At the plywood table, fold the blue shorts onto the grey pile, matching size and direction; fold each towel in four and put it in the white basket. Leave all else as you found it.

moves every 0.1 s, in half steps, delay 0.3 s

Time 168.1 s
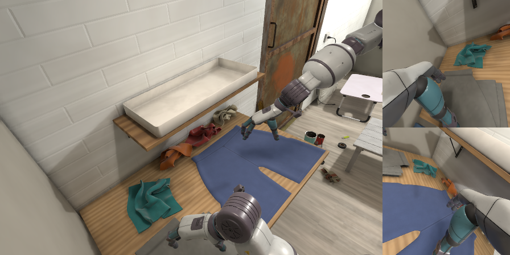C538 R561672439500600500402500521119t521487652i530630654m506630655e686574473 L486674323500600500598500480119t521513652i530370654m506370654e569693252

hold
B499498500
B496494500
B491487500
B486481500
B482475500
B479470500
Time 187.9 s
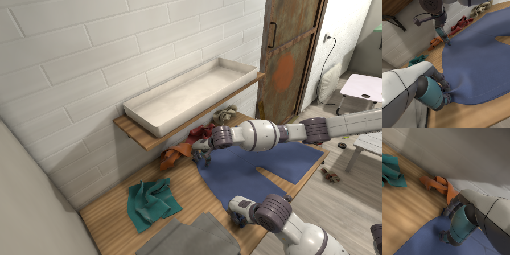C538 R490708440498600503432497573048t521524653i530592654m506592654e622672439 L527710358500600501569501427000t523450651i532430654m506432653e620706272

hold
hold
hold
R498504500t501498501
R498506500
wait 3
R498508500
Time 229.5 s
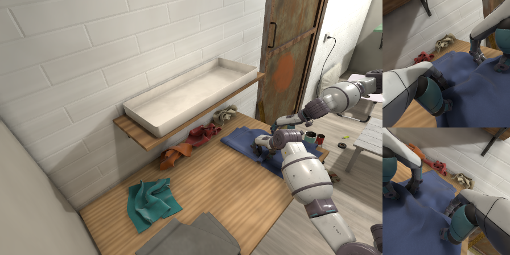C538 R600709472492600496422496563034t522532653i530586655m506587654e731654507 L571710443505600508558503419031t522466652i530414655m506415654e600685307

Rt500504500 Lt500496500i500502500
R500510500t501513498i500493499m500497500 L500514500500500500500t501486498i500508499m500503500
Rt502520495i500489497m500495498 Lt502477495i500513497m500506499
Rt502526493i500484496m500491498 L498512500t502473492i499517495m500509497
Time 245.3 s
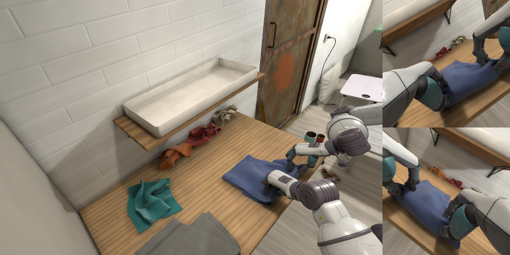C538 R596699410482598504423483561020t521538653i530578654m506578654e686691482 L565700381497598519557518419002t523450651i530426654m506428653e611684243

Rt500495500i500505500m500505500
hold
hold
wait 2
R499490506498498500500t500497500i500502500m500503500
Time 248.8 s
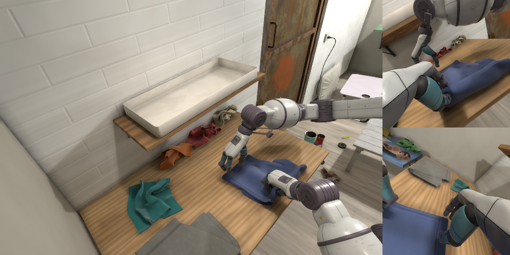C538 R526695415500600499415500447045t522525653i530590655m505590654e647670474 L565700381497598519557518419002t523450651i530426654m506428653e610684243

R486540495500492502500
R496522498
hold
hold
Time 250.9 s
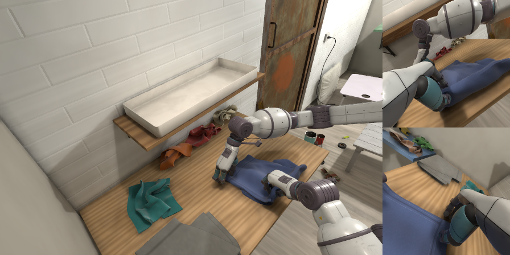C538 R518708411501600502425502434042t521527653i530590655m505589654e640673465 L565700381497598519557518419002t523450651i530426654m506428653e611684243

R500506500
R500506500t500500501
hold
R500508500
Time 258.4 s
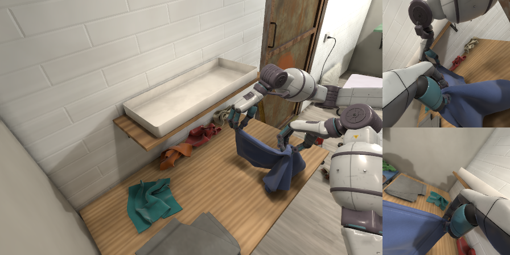C538 R535650434478597492408476468001t521550652i528571655m506570654e660660489 L577654396463593495564521426002t523450651i530427654m506428653e586661280

R520468522497506506500 L514474518495496506500
R518470522499506506500 L514476518495496506500
R518470520499504506500e522486516 L514476518495496506500
R518470520497504506500e522486516 L514478516495498506500e491464529
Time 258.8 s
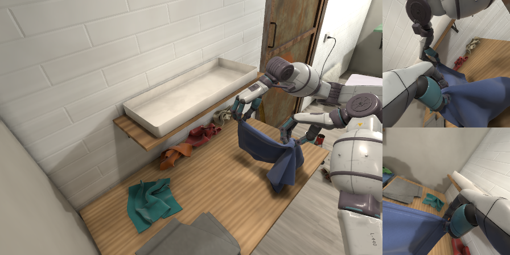C538 R539643438473596491409472471001t521550651i528571655m506570654e664658493 L580649400459591491565522427002t522450651i530427654m506428653e584655288

R518468522497504506500 L514476516497498506500e488454523
R516472518497504506500 L514476516497496506500e488450523
R516472518500504504500 L512476515497496506500e489450525
R516472520500506504500 L513478513495496506500e490450521
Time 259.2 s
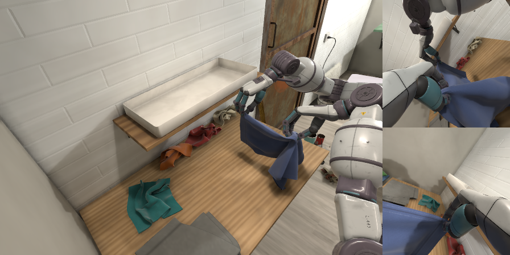C538 R543637442469595491409468474001t521550651i528571655m506570654e669656496 L582644403456589487566523428002t522450651i530427654m506427653e582649295

R516474518500504504500 L513480513496498504500e494454523
R511482511498502504500 Le497470514
L504494502
R498500500
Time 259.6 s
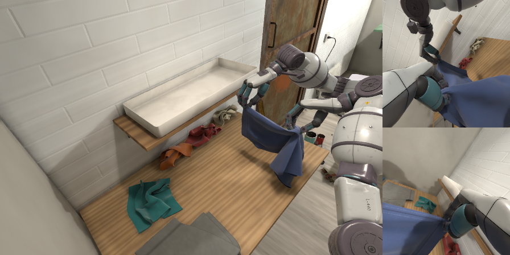C538 R546631446466594491409465478001t521550651i528571655m506570654e673654499 L585640406452586484567524429002t522450651i530427654m506427653e580639300

hold
hold
hold
hold
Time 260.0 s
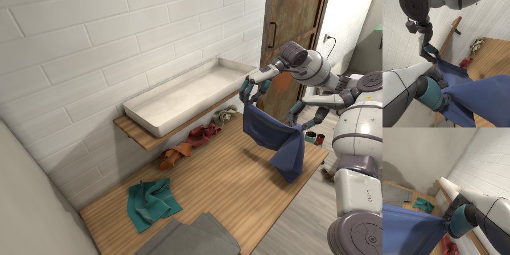C538 R547629448464593491410463479001t521550651i528571655m506570654e674653500 L586638407451586483567524429002t522450651i530427654m506427653e579635302

hold
hold
hold
hold
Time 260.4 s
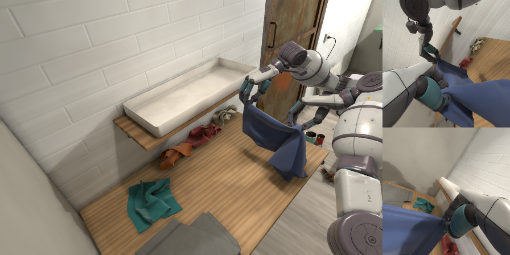C538 R547629448464593491410463479001t521550651i528571655m506570654e674653500 L586638407451586483567524429002t522450651i530427654m506427653e579635302

hold
hold
hold
hold
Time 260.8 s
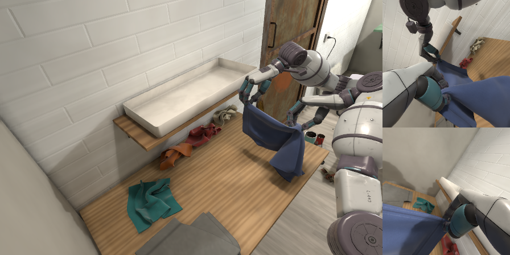C538 R547629448464593491410463479001t521550651i528571655m506570654e674653500 L585638407452586483567524429002t522450651i530427654m506427653e579635302

hold
hold
hold
hold
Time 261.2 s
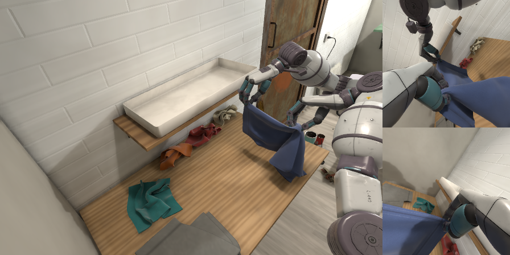C538 R547629448464593491410463479001t521550651i528571655m506570654e674653500 L585638407452586483567524429002t522450651i530427654m506427653e579635302

hold
hold
hold
hold
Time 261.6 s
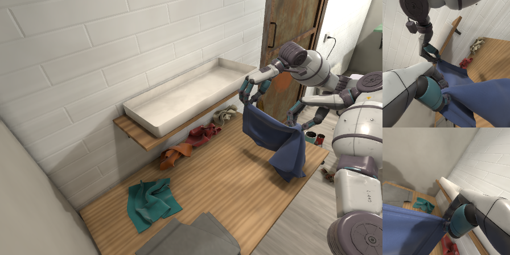C538 R547629448464593491410463479001t521550651i528571655m506570654e674653500 L585638407452586483567524429002t522450651i530427654m506427653e579635302

hold
hold
hold
hold
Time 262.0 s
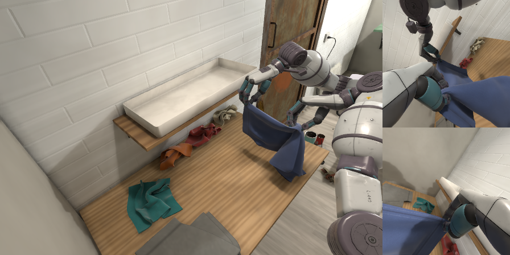C538 R547629448464593491410463479001t521550651i528571655m506570654e674653500 L585638407452586483567524429002t522450651i530427654m506427653e579635302

hold
hold
hold
hold
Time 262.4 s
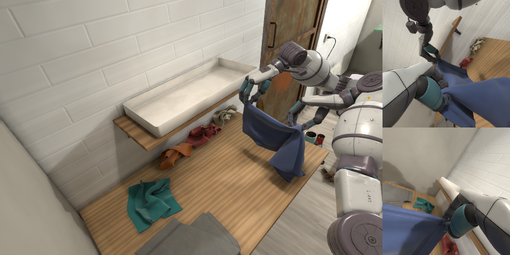C538 R547629448464593491410463479001t521550651i528571655m506570654e674653500 L585638407452586483567524429002t522450651i530427654m506427653e579635302

hold
hold
hold
hold
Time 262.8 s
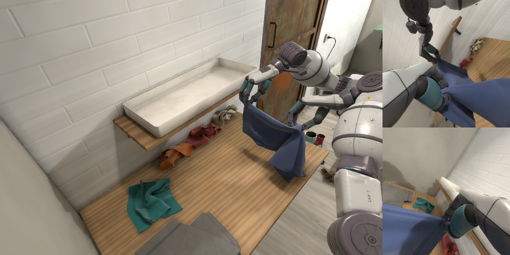C538 R547629448464593491410463479001t521550651i528571655m506570654e674653500 L585638407452586483567524429002t522450651i530427654m506427653e579635302

R506488505500502504500 L503500510502498500500e498490504
R511478511499502508500 L504498521504498500500e497482510
R515472514499502510500 L505496527506500501500e499478512
R513474513499502510500 L505498527506500499500e497480508
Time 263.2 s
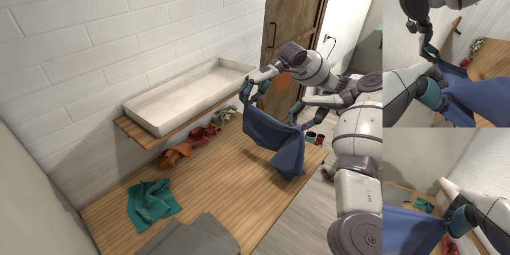C538 R547629448464593491410463479001t521550651i528571655m506570654e674653500 L585638407452586483567524429002t522450651i530427654m506427653e579635302

R513472513499502510500 L505498525506500499500e499478512
R513474513499500510500 L503498524508500499500e499476510
R515470514497500510500 L505498529508500499500e497466508
R514470516497502510500i501477490 L505498529508500497500e497458506
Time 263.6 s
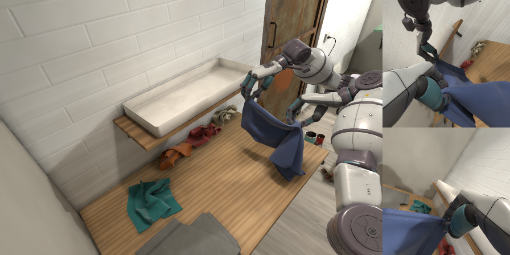C538 R550623451458590491412457481000t521550651i528572655m506570654e679653502 L586638413452586486567526431002t522450651i530427654m506427653e579630305

R514468516497502510500 L507496531508500499500e499452510
R516466516499502512500 L505498531508500499500e499450508
R516466516499502512500 L505500531506500499500e501454512
R516468518497502512500 L507498531506500499500e501472514
